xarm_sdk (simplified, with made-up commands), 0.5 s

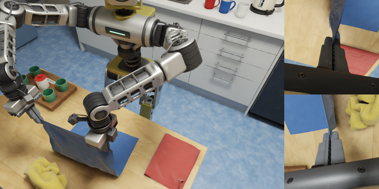R 532 -120 1039, 0 26 -96, 100 0 0, 2. L 532 165 1040, 0 0 -100, -100 -1 0, 2. Base. Camera 832 422 1691, -64 -27 -72, -40 92 1
right.set_servo_cartesian([532.2, -120.5, 1039.4, -179.9, -15.3, 90.0])
right.set_gripper_position(15)
left.set_servo_cartesian([532.3, 164.6, 1039.9, -180.0, 0.0, -89.6])
left.set_gripper_position(15)
base.move(0.0, 0.0, 0.0)

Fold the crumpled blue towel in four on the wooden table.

right.set_servo_cartesian([557.5, -120.8, 999.3, -180.0, -15.3, 90.1])
right.set_gripper_position(0)
left.set_servo_cartesian([558.3, 164.5, 999.7, -179.7, -0.1, -89.7])
left.set_gripper_position(0)
base.move(-0.2, 0.0, 0.0)
